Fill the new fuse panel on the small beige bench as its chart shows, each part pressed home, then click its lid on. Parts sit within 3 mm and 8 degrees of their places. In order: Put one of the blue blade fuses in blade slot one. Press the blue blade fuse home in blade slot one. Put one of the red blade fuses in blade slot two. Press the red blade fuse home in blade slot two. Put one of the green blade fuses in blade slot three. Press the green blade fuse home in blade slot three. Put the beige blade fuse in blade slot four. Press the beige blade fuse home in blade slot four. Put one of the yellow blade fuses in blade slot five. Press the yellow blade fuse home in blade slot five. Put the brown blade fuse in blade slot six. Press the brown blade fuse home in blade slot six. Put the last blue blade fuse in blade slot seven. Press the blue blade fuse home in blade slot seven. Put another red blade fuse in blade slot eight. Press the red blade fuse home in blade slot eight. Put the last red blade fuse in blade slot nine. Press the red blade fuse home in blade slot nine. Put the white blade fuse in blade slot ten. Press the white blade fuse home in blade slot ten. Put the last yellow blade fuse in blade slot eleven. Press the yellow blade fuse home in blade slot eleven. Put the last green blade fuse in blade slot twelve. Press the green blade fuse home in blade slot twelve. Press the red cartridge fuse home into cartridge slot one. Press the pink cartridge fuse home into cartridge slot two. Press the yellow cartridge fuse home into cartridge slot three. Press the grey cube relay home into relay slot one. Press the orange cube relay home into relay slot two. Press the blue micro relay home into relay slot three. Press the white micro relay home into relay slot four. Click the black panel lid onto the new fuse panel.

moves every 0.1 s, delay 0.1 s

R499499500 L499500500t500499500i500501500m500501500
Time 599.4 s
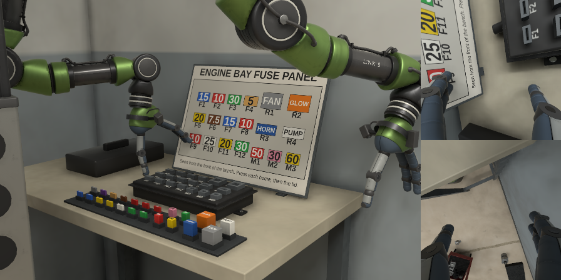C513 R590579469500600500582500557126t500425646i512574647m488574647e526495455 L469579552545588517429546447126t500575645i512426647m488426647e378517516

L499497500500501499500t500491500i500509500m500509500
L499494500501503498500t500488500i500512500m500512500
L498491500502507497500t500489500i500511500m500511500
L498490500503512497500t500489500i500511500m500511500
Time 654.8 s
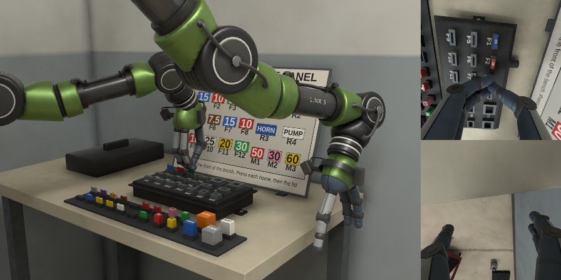C513 R560594457500600500565500576126t500425646i512574647m488574647e502510427 L487576518501600501563499578000t500503644i512495645m488495646e395529475

L497509499t500491496m500508497
hold
Lt500489495i500509497m500509496
hold
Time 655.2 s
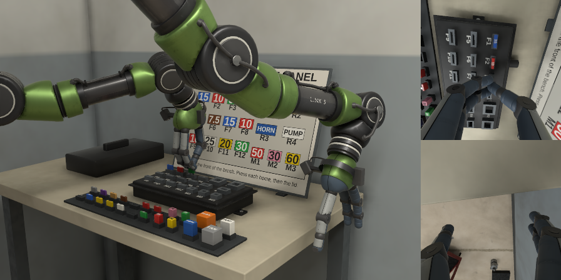C513 R560594457500600500565500576126t500425646i512574647m488574647e502510427 L488576518501600501562498578000t500503644i512495645m488495646e395529475

Lt500488494i500510496m500510496
hold
Lt500486493i500511495m500511495
L496510499
L496511499t500485492i500512495m500512494
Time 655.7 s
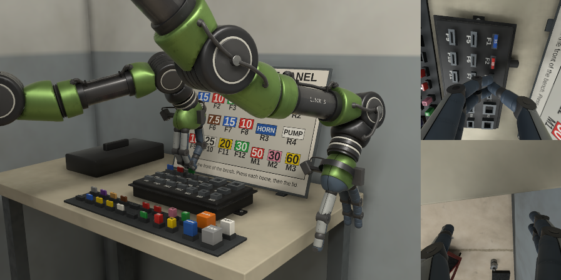C513 R560594457500600500565500576126t500425646i512574647m488574647e502510427 L488576518501600501562498578000t500503644i512496645m488496645e395529475

L496512499t500484491i500513494m500513494
L496513499
L495514498t500483490i500514494m500514493
L495515498
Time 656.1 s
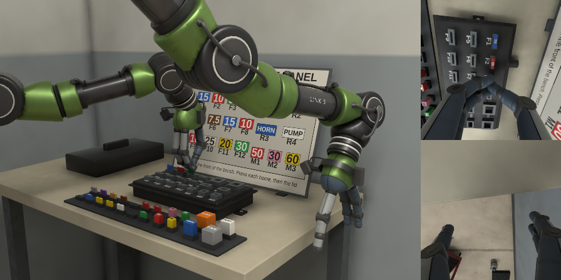C513 R560594457500600500565500576126t500425646i512574647m488574647e502509427 L488576518502600501562498578000t500503644i512496645m488496645e395529475

Lt500481489i500515493m500515493
hold
Lt500480488i500516492m500516492
Lt500479488m500517492
Lt500478487i500517491m500517491
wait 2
L495516498
hold
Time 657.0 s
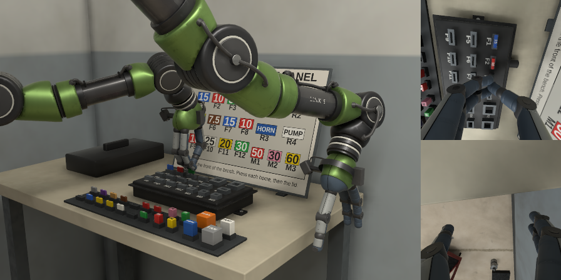C513 R560594457500600500565500576126t500425646i512574647m488574647e503509427 L487576518502600501562498578000t500503643i512496645m488496645e394530475

L495517498
hold
L495515498
hold
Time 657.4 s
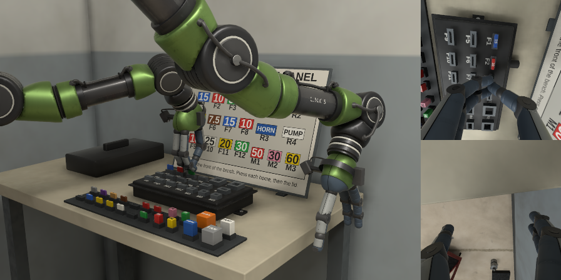C513 R560594456500600500565500576126t500425646i512574647m488574647e503509427 L487577517502600502562498578000t500503643i512496645m488496645e394530475

hold
L496510498
L496506499
L497502499
L497498499
L497494499
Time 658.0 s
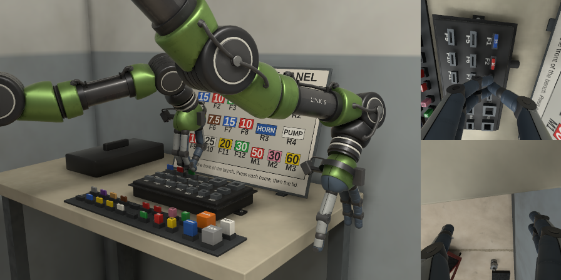C513 R561594457500600500565500576126t500425646i512574647m488574647e502510427 L488577518501600501562499578000t500503644i512496645m488496645e395530475

L498491500t500479487i500517492
L498490500t500486491i500511494m500511494
L499491500t500500498i500499499m500500499
Lt500513503i500490502m500490502
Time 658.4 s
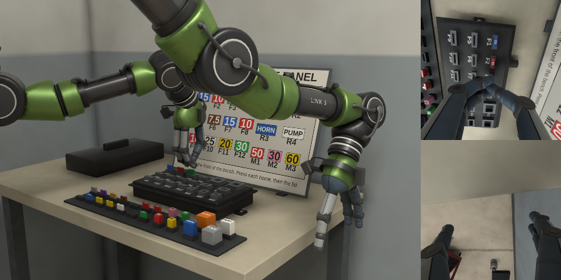C513 R561594457500600500565500576126t500425646i512574647m488574647e502510427 L487574517500600501563499578000t500502642i512497645m488497645e395529475

L499498500t500513503i500490502m500490502
hold
hold
hold
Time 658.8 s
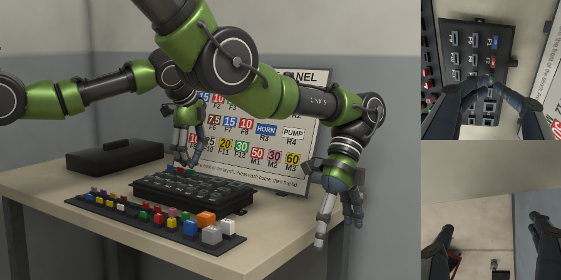C513 R561594457500600500565500576126t500425646i512574647m488574647e502510427 L487574518500600500562499578009t500513645i512488646m488488647e395529475

hold
L492500498
L484500495500499500500
L471500490499494501500
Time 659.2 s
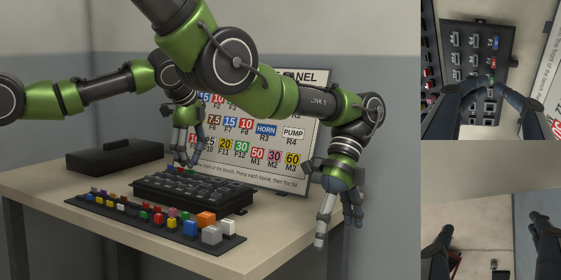C513 R561594457500600500565500576126t500425646i512574647m488574647e502510427 L486574517500600500562499578010t500514645i512487646m488487647e393530475

L460499486498489501500m500501500
L451499484497484501500t500497499i500502499m500503499
L447499483497480501500t500498500i500502500m500502500
L446499482496478501500t500497499i500502499m500502499
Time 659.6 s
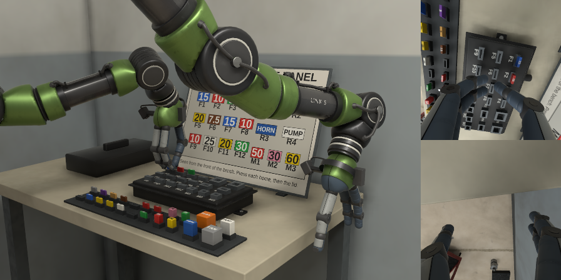C513 R561594457500600500565500576126t500425646i512574647m488574647e502510427 L474574513500600498552502585009t500513645i512488646m488488646e386533472

L446500482496476501500t500495498i500504499m500504498
L447501482496476502500t500500501i500500501m500499500
L448504482496476502500m500499501
L455511484496477502500
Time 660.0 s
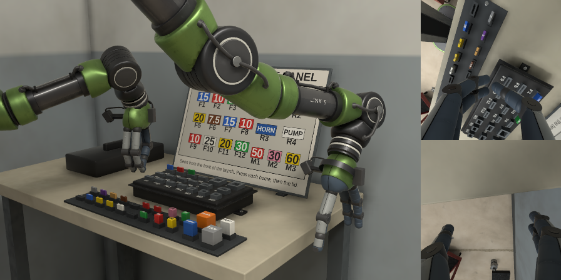C513 R561594457500600500565500576126t500425646i512574647m488574647e502510427 L454574505500600493524507597005t500511645i512489647m488489646e369535466

L464519488496477502500
L477523492496479501500
L487523496497482501500
L494517499498488501500
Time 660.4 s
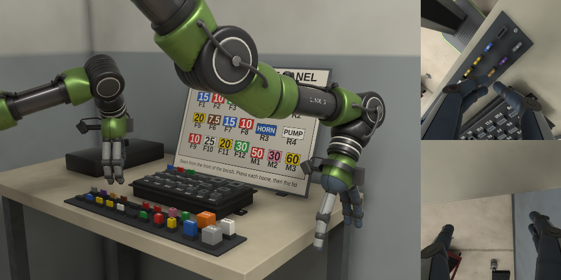C513 R560594457500600500565500576126t500425646i512574647m488574647e502510427 L445581502501599489499511599007t500512646i512488647m488489647e363536464

L497511500
L499505500
L499502499500499500500
hold
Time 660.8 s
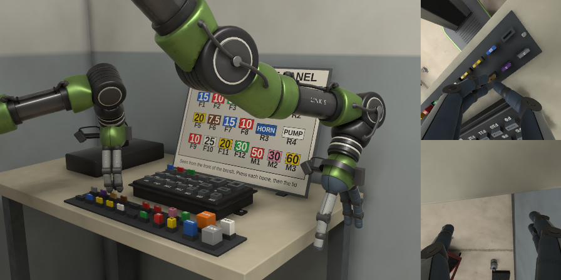C513 R561594457500600500565500576126t500425646i512574647m488574647e502510427 L444584502501599488493512599007t500512646i512488647m488489647e363536464

hold
hold
L499503500
L499506500
L499509500
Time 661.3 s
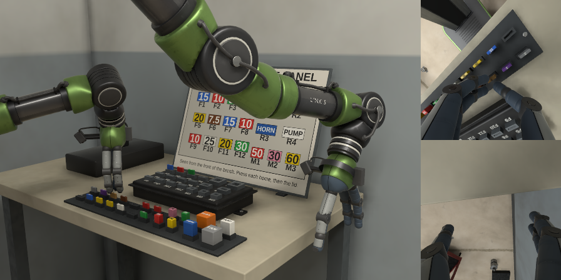C513 R560594457500600500565500576126t500425646i512574647m488574647e502510427 L445584502501599488493512599007t500512646i512488647m488489647e363536464

L499509499
L499507499
L499505500
L499503500
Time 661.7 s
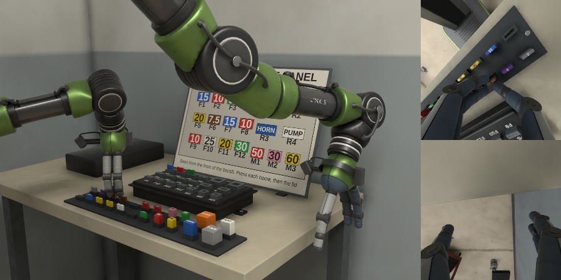C513 R560594457500600500565500576126t500425646i512574647m488574647e502510427 L444587502501599488493512599006t500512646i512488647m488490646e363536464

Lm500497501
hold
Lt500495500i500505500m500502501
Lt500494500i500506500m500503501
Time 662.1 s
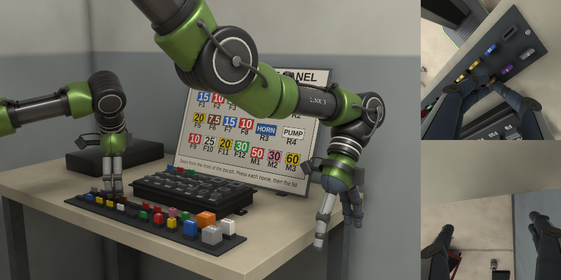C513 R560594457500600500565500576126t500425646i512574647m488574647e502510427 L444588502501599488493512599005t500512646i512489647m488492646e363536464

Lt500494500i500506500m500503501
Lt500497499i500503499m500501500
Lt500495497i500505497m500502498
Lm500503498
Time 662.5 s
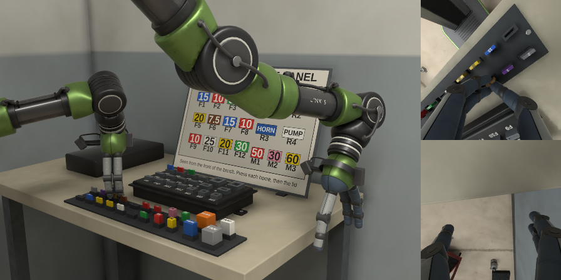C513 R561594457500600500565500576126t500425646i512574647m488574647e502510427 L445588502501599488493512599000t500507646i512492647m488495646e363536464

Lt500494498i500506498m500504499
hold
Li500507498
Lt500497499i500505498m500501500
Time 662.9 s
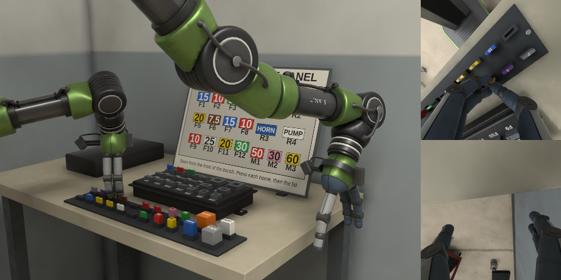C513 R560594457500600500565500576126t500425646i512574647m488574647e502510427 L445588502501599488493512599000t500506646i512492647m488496646e363536464

hold
hold
L499490499t500494497i500508497m500503499
L500479500t500489495i500511495m500506497
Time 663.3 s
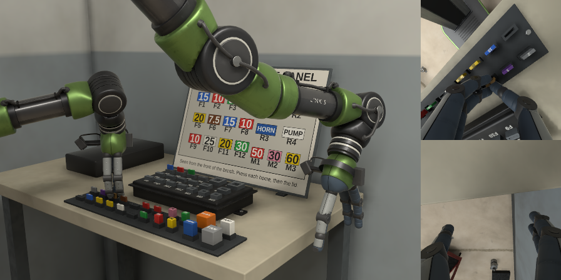C513 R560594457500600500565500576126t500425646i512574647m488574647e502510427 L444587502501599488493512599000t500507646i512492647m488496646e363536464

L506466501t500487493i500513494m500508496
L514460503i500513494
L529466506499499501500t500488494i500514494
L544477509498498502500t500489495
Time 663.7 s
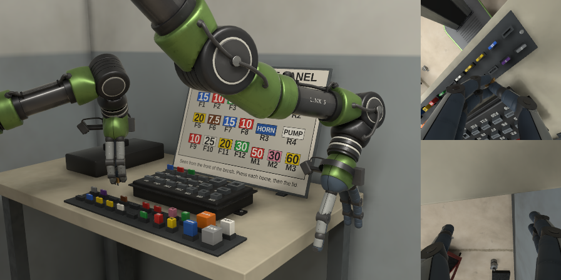C513 R560594457500600500565500576126t500425646i512574647m488574647e502510427 L449576503501599488493512599000t500505645i512493647m488498645e369535466

L555489512497497503500
L562495513496497503500
L564498514496496503500
L565498514496496502500t500486493i500516493m500509496
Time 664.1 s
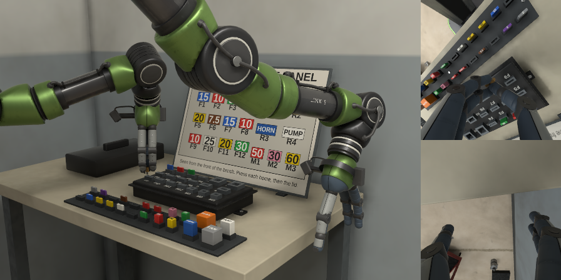C513 R561594457500600500565500576126t500425646i512574647m488574647e502510427 L466573507498599484489515598000t500505645i512493647m488498645e385533471

L564498514497496502500t500483491i500518491m500511494
L561499513497496502500t500481489i500520490m500513493
L552502511497496502500t500479487i500522488m500514492
L540506509497496502500t500477485i500524486m500516491
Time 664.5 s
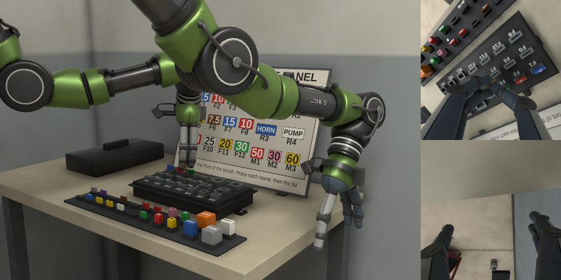C513 R561594457500600500565500576126t500425646i512574647m488574647e502510427 L490574512495598479484519597000t500504644i512493647m488500644e413520480

L524508506t500476485i500526485m500516490
L511507503
L502505500t500477486
hold
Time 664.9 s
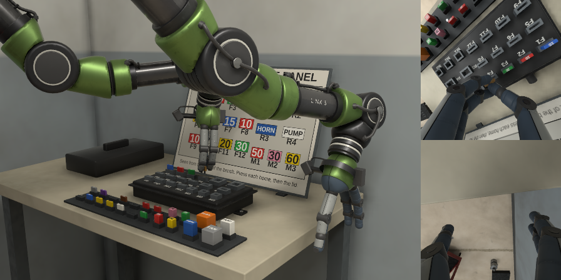C513 R561594457500600500565500576126t500425646i512574647m488574647e502510427 L496576514494597478481521596000t500503644i512493647m488501644e420514482

hold
hold
hold
L498501500500499499500
L497502500
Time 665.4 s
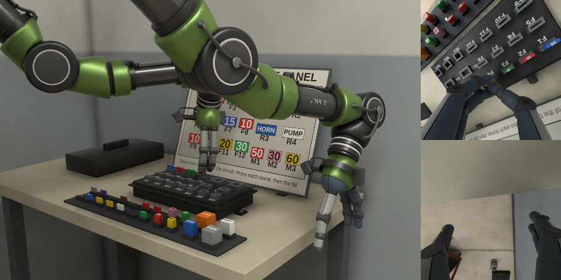C513 R561594457500600500565500576126t500425646i512574647m488574647e502510427 L496577513495597478481521596000t500503644i512493647m488501644e420515482

L497503500
L498503500
L498503500
L498502500
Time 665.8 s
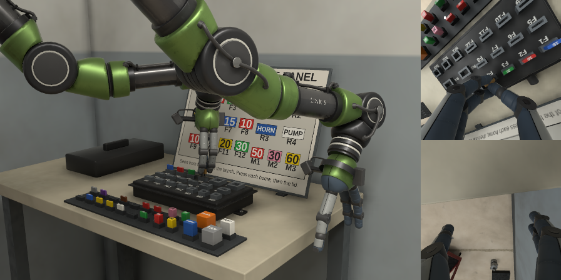C513 R561594457500600500565500576126t500425646i512574647m488574647e502510427 L496578513496597478480521596000t500503644i512493647m488501644e419515482

L498503500
L498505500
L498507500
L498507500t500478487i500527484m500515491
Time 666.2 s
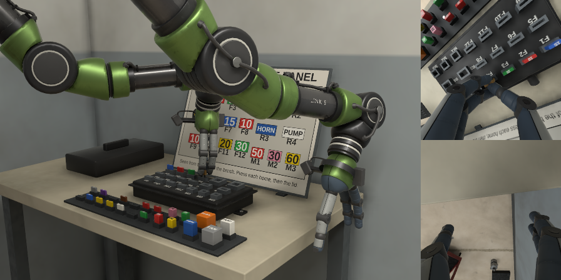C513 R561594457500600500565500576126t500425646i512574647m488574647e502510427 L496578513496597478480521596000t500503644i512493647m488501644e419515482

L497508500
L497508499
L497509499
L498509499
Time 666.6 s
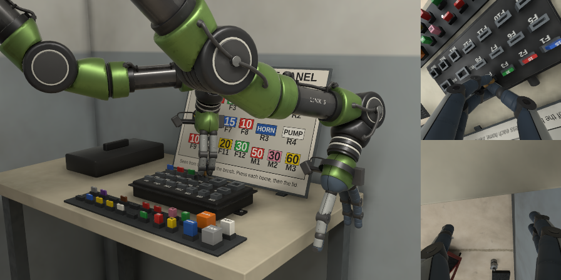C513 R560594457500600500565500576126t500425646i512574647m488574647e502510427 L496579514496597478480521596000t500503643i512493647m488500644e420515482

L497509499
L497510499t500477485i500524487
hold
hold
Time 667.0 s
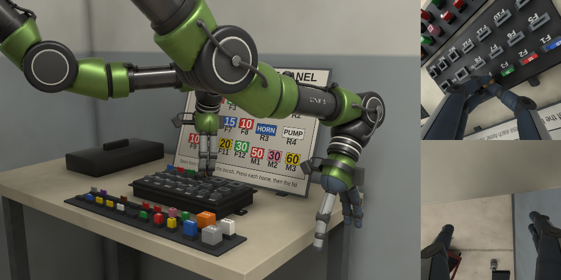C513 R560594457500600500565500576126t500425646i512574647m488574647e502510427 L496580514496597478480521596000t500502643i512493646m488500644e420514483

hold
hold
L498505498
L498501499
L498500499
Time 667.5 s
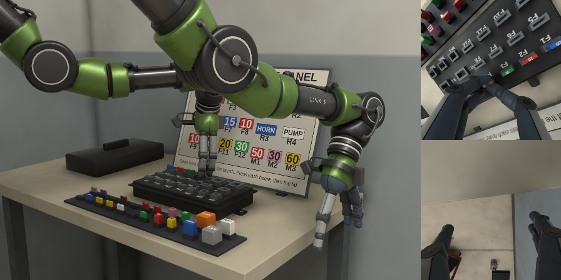C513 R560594457500600500565500576126t500425646i512574647m488574647e502510427 L496580514496597477480521596000t500502642i512492646m488500644e420515483

hold
hold
hold
Lt500488494i500513495m500508496
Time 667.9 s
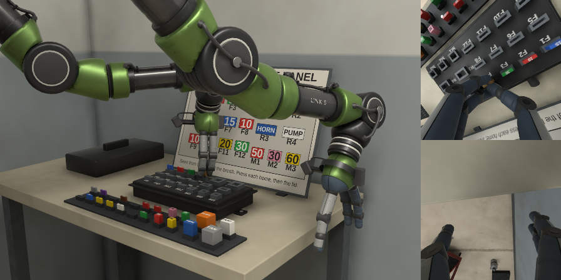C513 R561594457500600500565500576126t500425646i512574647m488574647e502510427 L496579514496597478480521596000t500502642i512492647m488500644e419515482

Lt500501500i500501500m500501500
L499501499t500501500i500499500m500499500
Lt500502500i500498500m500498500
Lt500503499i500497499m500497499
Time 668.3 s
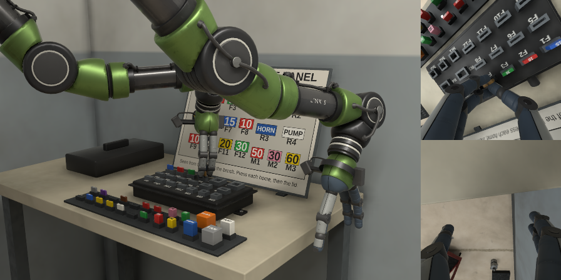C513 R561594457500600500565500576126t500425646i512574647m488574647e502510427 L496579514496597478480521596000t500504643i512490648m488498644e419515482

Lt500505500i500495499m500493500
Lt500507502m500491502
Lt500508503i500496499m500491502
Lt500509504i500499500m500494502
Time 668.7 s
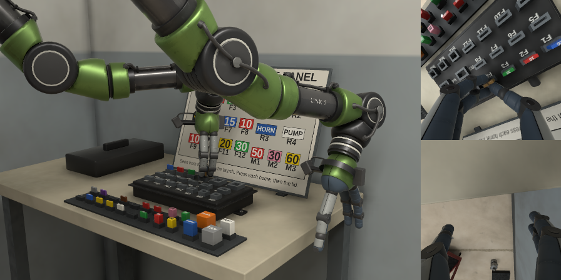C513 R561594457500600500565500576126t500425646i512574647m488574647e502510427 L496579513496597478480521596002t500507642i512485646m488490645e419515482

Lt500510504i500501500
Lt500511504m500498501
Lt500512504
Lt500503501
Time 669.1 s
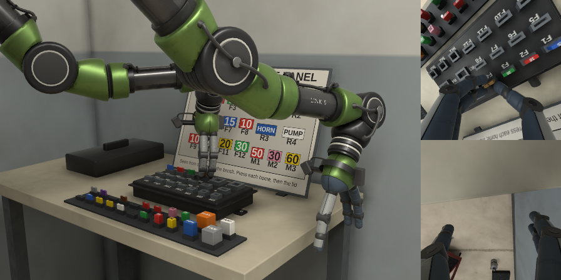C513 R561594457500600500565500576126t500425646i512574647m488574647e502510427 L496580513496597478480521596013t500517646i512486646m488487646e419515482

Lt500498499
Lt500497499
hold
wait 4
L498496500
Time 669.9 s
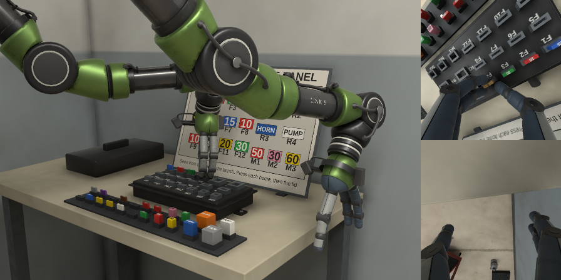C513 R561594457500600500565500576126t500425646i512574647m488574647e502510427 L496580513496597478480521596011t500515645i512486646m488487646e419515482

L498492500
L498490499501505499500
L499490499502511498500
L498492499504517497500
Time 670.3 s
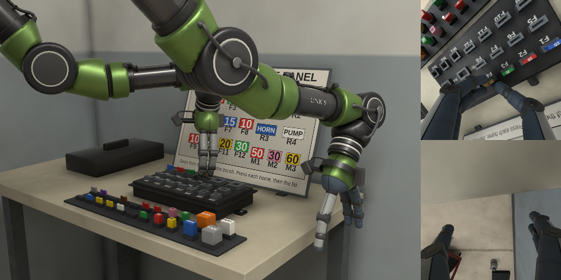C513 R561594457500600500565500576126t500425646i512574647m488574647e502510427 L496578513495598478483521596011t500515645i512486646m488487646e418516482

L498494499504520497500
L497496498505522496500
L497497498505523496500
L497497498506523496500
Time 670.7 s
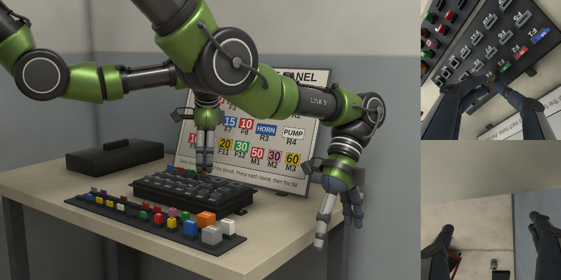C513 R561594457500600500565500576126t500425646i512574647m488574647e502510427 L496576513495598483503517599011t500515645i512486646m488487646e415519480

L497497498506524496500
L497497498505524496500
L497497498505524496500
L497497498505523496500
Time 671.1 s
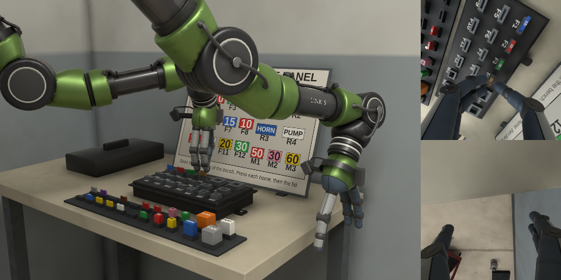C513 R561594457500600500565500576126t500425646i512574647m488574647e502510427 L495575513496600492534509594011t500515645i512486646m488487646e407524477

L497497498505522496500
L497496498505520496500
L497497498504518497500
L498498499503512498500
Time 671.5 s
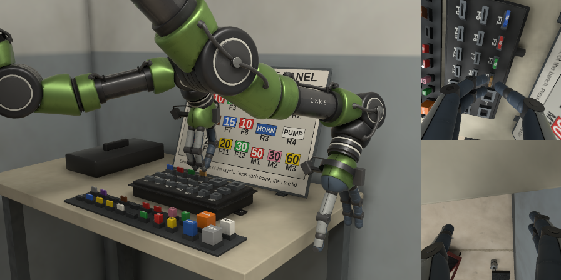C513 R561594457500600500565500576126t500425646i512574647m488574647e502510427 L495574512498600498554503584011t500515645i512486646m488487646e403526475

hold
hold
hold
L498499500
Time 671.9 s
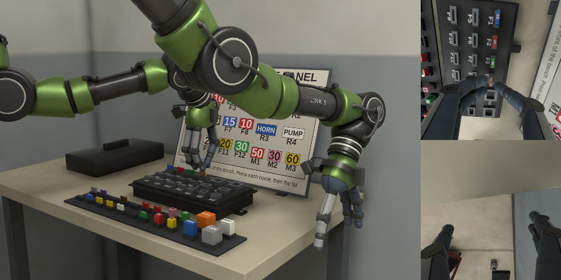C513 R561594457500600500565500576126t500425646i512574647m488574647e502510427 L495574512500600501563500578011t500515645i512486646m488487646e401527475

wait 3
L498500499t500495500i500505500m500505500
L497501498
L497503498t500495500m500505500
L498504499t500495500i500505500m500505500
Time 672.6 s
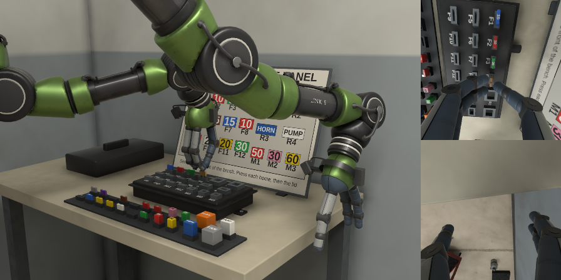C513 R561594457500600500565500576126t500425646i512574647m488574647e502510427 L494574512500600501563500578004t500511645i512490647m488491647e400527474

L498504500t500495500i500505500m500505500
L499503500i500505500
L498503500t500494497i500504498m500505498
L498504500t500490495i500508496m500509496
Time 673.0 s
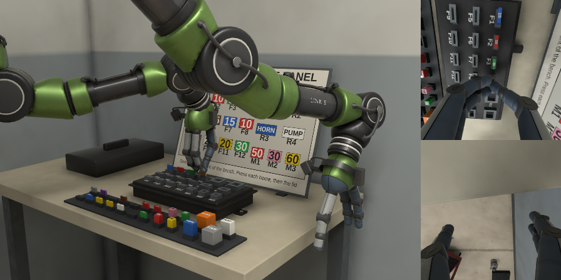C513 R561594457500600500565500576126t500425646i512574647m488574647e502510427 L494576512500600501563500578000t500507645i512494647m488495647e400527474

L498505500t500491496i500506497m500508497
L498506500i500506498
L497507500t500492497i500506498m500508497
L497508500t500492496i500507497m500509496
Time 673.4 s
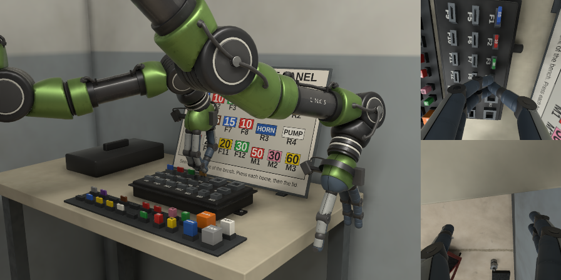C513 R560594457500600500565500576126t500425646i512574647m488574647e502510427 L494576512500600501563499578000t500504644i512496646m488496646e400527474

L497509500t500491496
L497510500t500490495i500508496m500510495
hold
Lt500489494i500509496m500511495
hold
